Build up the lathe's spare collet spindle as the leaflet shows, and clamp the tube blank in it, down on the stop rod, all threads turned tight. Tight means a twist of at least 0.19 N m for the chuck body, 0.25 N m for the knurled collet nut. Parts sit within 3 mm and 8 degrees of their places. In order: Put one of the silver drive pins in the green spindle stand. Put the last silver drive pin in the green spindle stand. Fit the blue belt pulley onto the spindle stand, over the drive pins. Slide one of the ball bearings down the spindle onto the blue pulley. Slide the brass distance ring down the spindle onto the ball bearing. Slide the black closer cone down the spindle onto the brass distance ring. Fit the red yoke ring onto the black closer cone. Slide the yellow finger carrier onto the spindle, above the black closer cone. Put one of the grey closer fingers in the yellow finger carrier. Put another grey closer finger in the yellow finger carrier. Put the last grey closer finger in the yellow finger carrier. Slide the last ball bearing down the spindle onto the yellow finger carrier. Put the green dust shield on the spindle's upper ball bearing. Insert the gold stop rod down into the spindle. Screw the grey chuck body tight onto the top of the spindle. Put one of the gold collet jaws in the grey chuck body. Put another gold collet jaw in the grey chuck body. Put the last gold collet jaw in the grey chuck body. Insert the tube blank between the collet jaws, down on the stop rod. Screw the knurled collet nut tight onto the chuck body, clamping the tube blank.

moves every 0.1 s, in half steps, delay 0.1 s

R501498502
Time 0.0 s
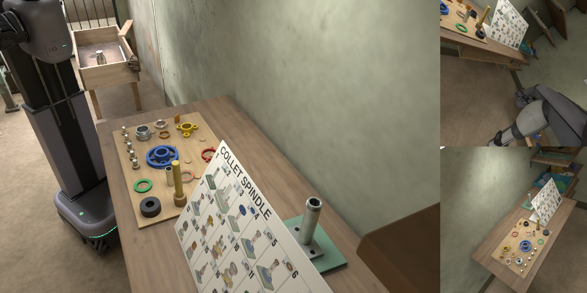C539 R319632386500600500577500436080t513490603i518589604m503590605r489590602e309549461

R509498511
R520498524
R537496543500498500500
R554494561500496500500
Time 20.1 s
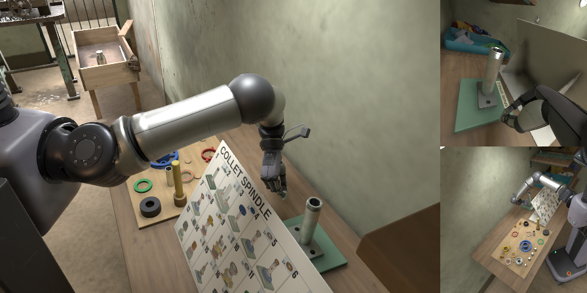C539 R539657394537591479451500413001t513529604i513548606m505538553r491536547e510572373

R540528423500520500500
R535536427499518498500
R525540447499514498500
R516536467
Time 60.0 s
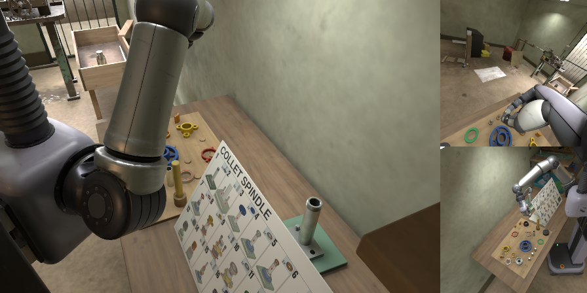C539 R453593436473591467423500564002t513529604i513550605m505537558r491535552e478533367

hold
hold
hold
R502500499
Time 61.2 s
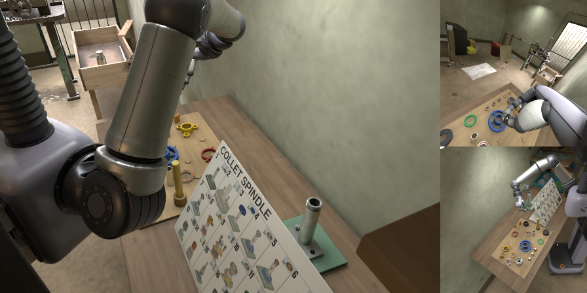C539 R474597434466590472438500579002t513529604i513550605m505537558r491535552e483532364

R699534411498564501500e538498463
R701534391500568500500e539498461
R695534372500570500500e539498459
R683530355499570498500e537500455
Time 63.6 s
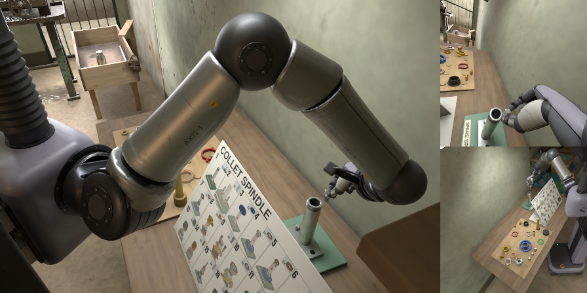C539 R555624361462591518542500591002t513529604i513550605m505537558r491535552e507537340

R530600430
R521606449
R509612476e554576474
R491608515e541566493
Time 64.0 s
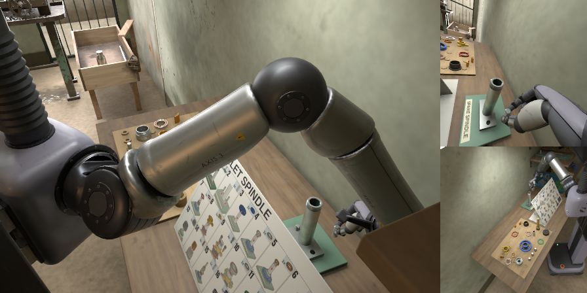C539 R560641351461590518542500591002t513529604i513550605m505537558r491535552e518548334

R475600548e529554507
R470588560e524546509
R472578554e521544508
R479564536
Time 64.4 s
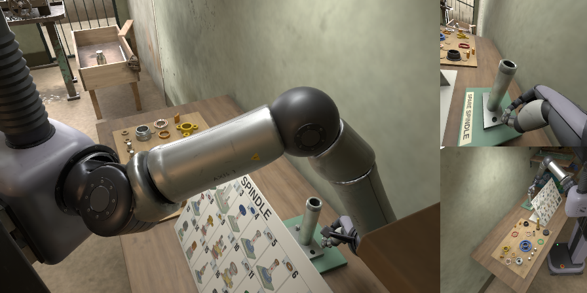C539 R557657358461591517542501591002t513529604i513550605m505537558r491535552e523558334

R487550519
R492530508
hold
hold
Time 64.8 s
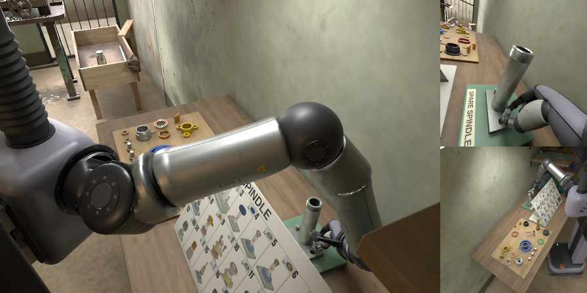C539 R555666361461591517542501591002t513529604i513550605m505537558r491535552e526564334

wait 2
R498506501t500506498i501493498
R498514501t500507498m500500498r500500498
R498518501i501492498
R498518501m500500497
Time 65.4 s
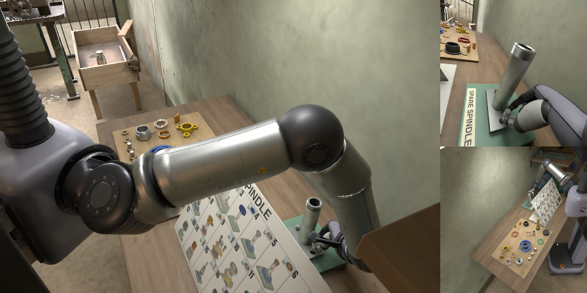C539 R555667361462591517542500591001t513529604i513550605m505537558r491535552e526565333

R500514500502500499500r500501498
R498512501m500500498
R498508501
R498504501500500500500
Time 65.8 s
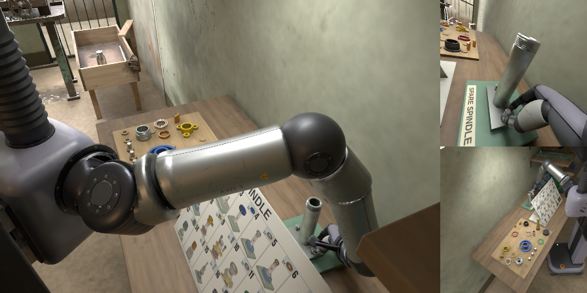C539 R555670361462591518542500591001t513529604i513549606m505537555r491536549e527567332

hold
hold
hold
R497502499
R497508499
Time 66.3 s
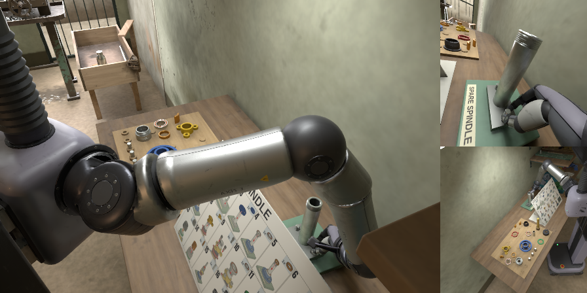C539 R555670361461590518542500591001t513529604i513549606m505537555r491536549e527568332

R498510501
R498510501
hold
hold
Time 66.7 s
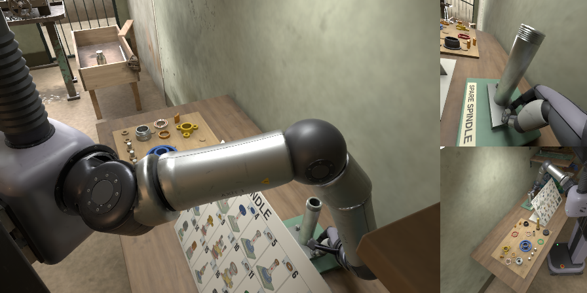C539 R555672361461590518542500591001t513529604i513549606m505537555r491536549e528569332

hold
Rt501505498i501495498
R498500501t500502500i500498500
R498496501t500499500i500501500
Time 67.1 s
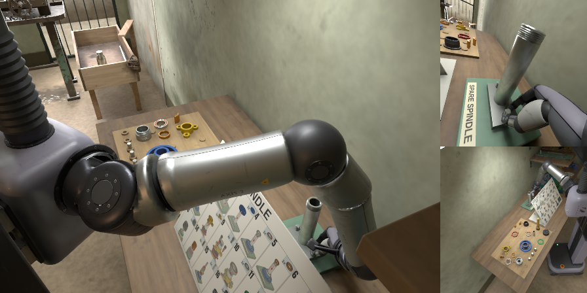C539 R555672361462591518542500591001t513529604i513549605m505537555r491536549e528569332

R498494501t500498500i500502500
R498492501t500497500i500503500
R498490501t500496500i499505500
R498484501t500489500i499512500m500500502r500499503
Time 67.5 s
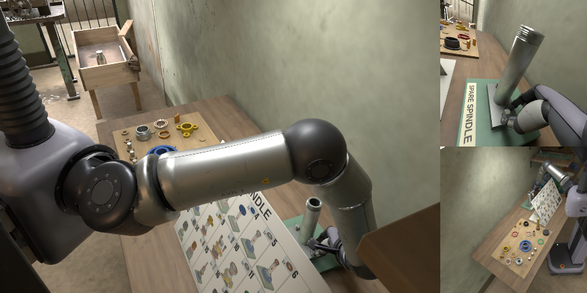C539 R555672361461591518542500591005t513526605i513551606m505537555r491536549e528569332

R498472501t500481500i500519500r500499504
R498442501t500475500i500524500m500500506r500499504
R498410501t500480500i500520500r500499504e472432517
R496388502i500512499m500500505e461418522
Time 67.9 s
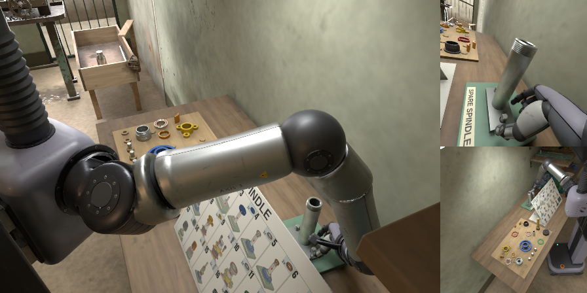C539 R555666361462591518542500591036t513506605i513573606m505536558r491535553e527566332

R496376500e453414523
R497374499r500500501e450418520
R497374499
R498374501
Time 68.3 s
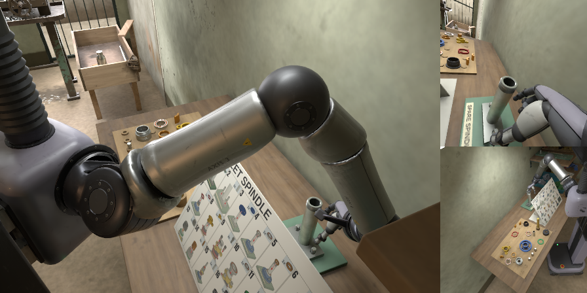C539 R555647361462591518542500591048t513498605i513581605m505537562r491534555e520552336

R498374501
R498374501e443440515
R497374499e443448515
R498374501e444452512
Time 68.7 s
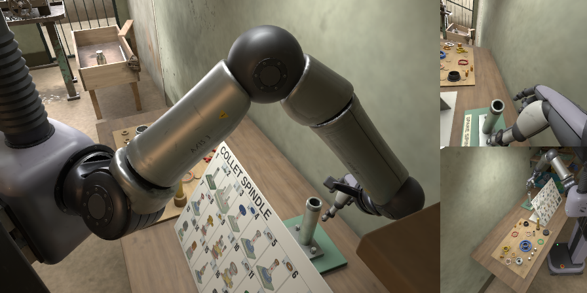C539 R555626361462591518542500591048t513498605i513581605m505537562r491534555e510540338

R498374501e446458507
R496374502e450462505
R496380500e456470513
R496412500e471482513
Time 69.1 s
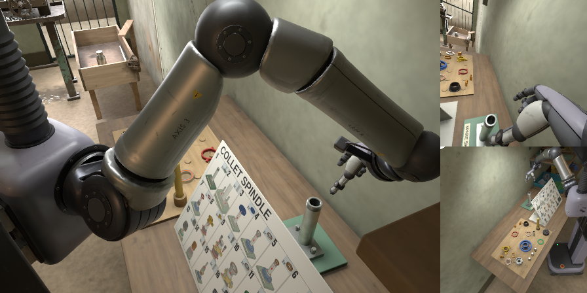C539 R555606361462591518542500591048t513498605i513581605m505537562r491534555e501533340

hold
hold
hold
hold
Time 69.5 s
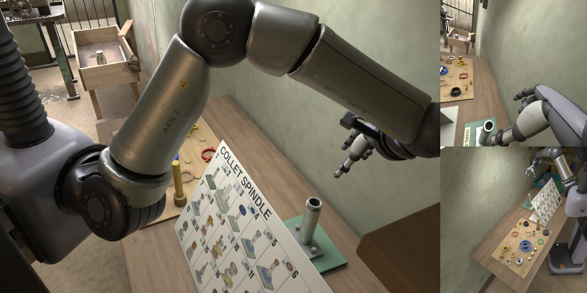C539 R555598361461591518542500591048t513498605i513581605m505537562r491534555e497530341

R498498501
B500502504
B501506516
B502513534
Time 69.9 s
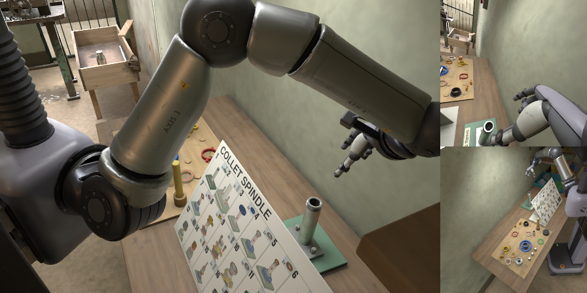C539 R554598362461590518541500591048t513498605i513581605m505537562r491534555e497530342

B502520550
B502525561
B502527567
B502526568
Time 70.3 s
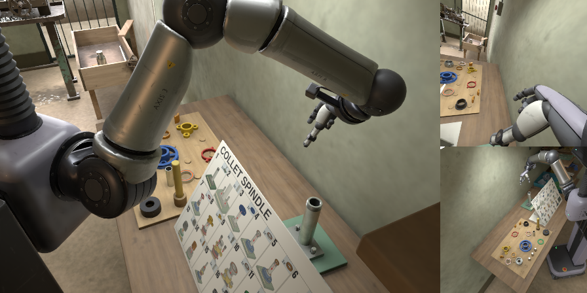C539 R541598388459591512527500596048t513498605i513581605m505537562r491534555e489530357

B502524563
B502520552
B502514537
B501507519
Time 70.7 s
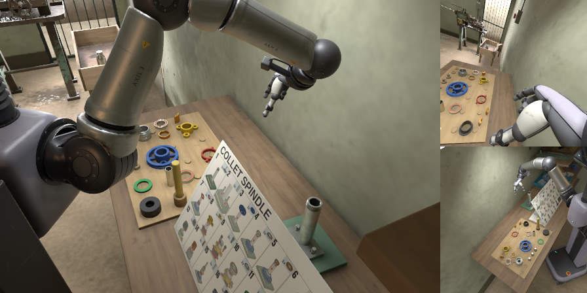C539 R523598414458591504510500599048t513498605i513581605m505537562r491534555e476530375

hold
hold
hold
hold
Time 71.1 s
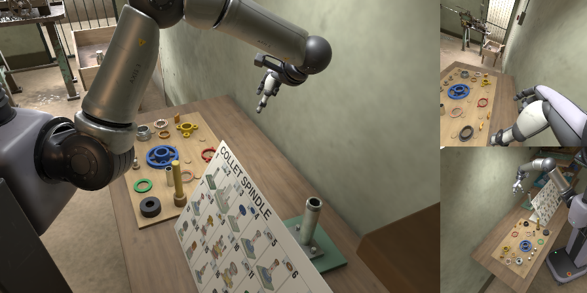C539 R521598416458590504509500600048t513498605i513581605m505537562r491534555e473530378

hold
hold
R495506502496502500500
R485520511487504501500e496500506
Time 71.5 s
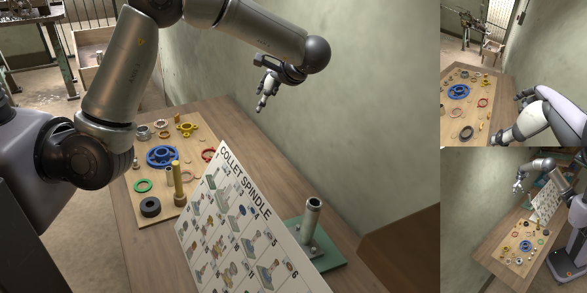C539 R521598416458591504509500600048t513498605i513581605m505537562r491534555e473530378

R471538524474506501500e489498509
R453558536462510499500e482498513
R437574546453512493500e474496520
R425588553447514484500e465496524
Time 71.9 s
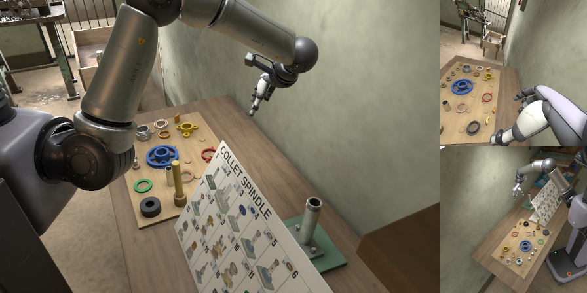C539 R516605420457590492513515598048t513498605i513581605m505537562r491534555e472530380

R415594560448512471500e458496530
R406594568455508459500e452496530
R395588580471502449500e446496531
R383578592489496446500e443498530
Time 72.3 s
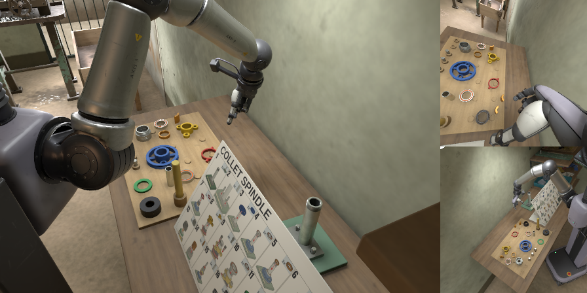C539 R503620429470590468523539589048t513498605i513581605m505537562r491534555e466530384

R367566599509488448500e442500528
R349552603527480457500e443500523
R331538597539472469500e445500520
R319528585546468486500
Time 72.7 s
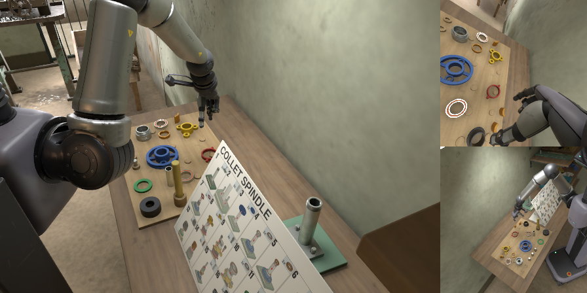C539 R483631445499595470527529592048t513498605i513581605m505537562r491534555e456530389

R317518566546466499500
R333512544539468509500e465504509
R365506525530474513500e476502506
R407502513518480512500e486502504
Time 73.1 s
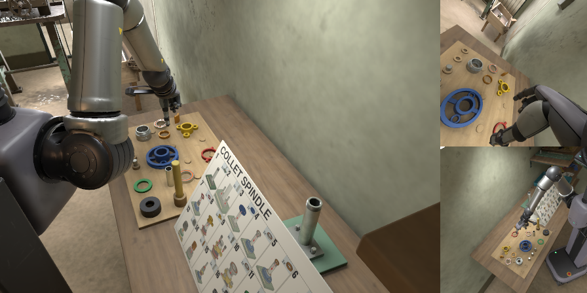C539 R456635456505600494509506599048t513498605i513581605m505537562r491534555e448530392

R448500506e496502502
R477500502504496505500e501502502
hold
hold
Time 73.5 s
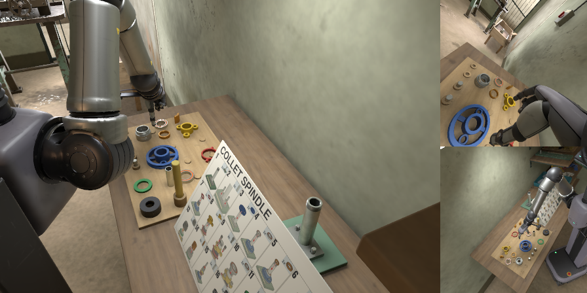C539 R446635457500600500503500600048t513498605i513581605m505537562r491534555e446530392

hold
R501500497500508504500
R503504497500518511500
R506508493502530519500
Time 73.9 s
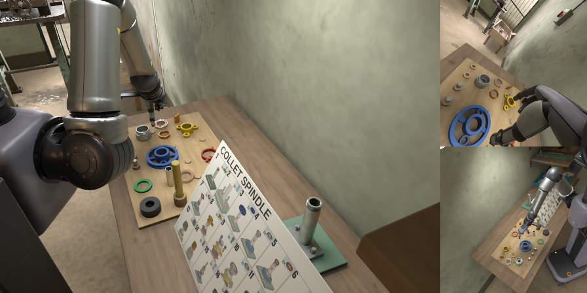C539 R446635457499600500505500600048t513498605i513581605m505537562r491534555e446530392

R509512490505540526500
R511518486507548530500
R513522485510554533500
R512528484513558534500
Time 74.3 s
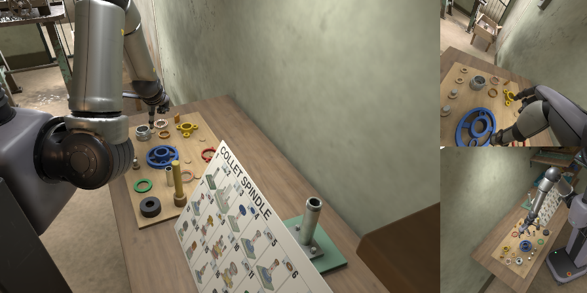C539 R447637456485599504527500596048t513498605i513581605m505537562r491534555e448531393

R511534480517560534500
R511538480519562533500
R510544478523560531500
R510552478525560531500
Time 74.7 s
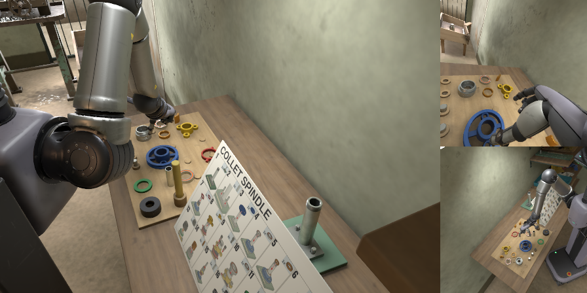C539 R449643454470593521557500582048t513498605i513581605m505537562r491534555e452534396

R508560479527558527500e534568561
R507566482526554524500
R505570482523546518500
R501562488516532511500
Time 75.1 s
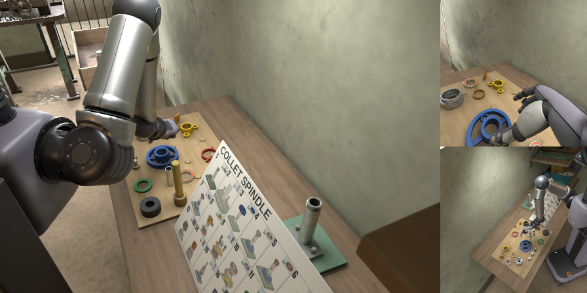C539 R450652451467584544580500560048t513498605i513581605m505537562r491534555e458543405

R500552491
R498532496
hold
hold
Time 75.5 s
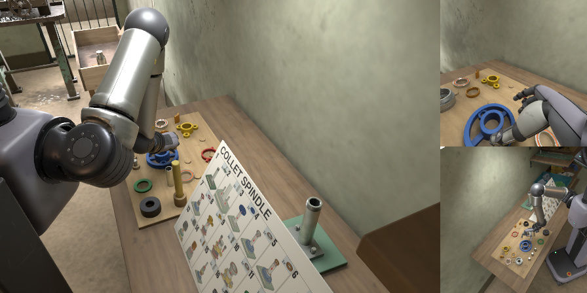C539 R451660450470580552586500551048t513498605i513581605m505537562r491534555e459555413

hold
hold
R491506510
R484516523
R477530532
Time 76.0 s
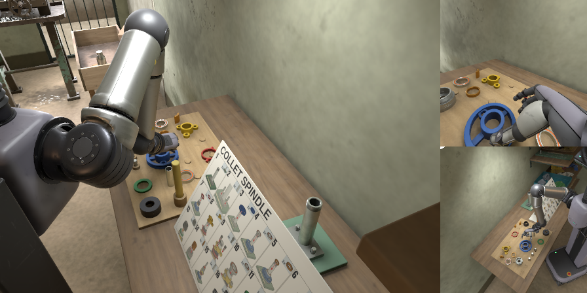C539 R450661451470580552586500551048t513498605i513581605m505537562r491534555e459555414

R478540534
R483548525
R490550513
R495542502
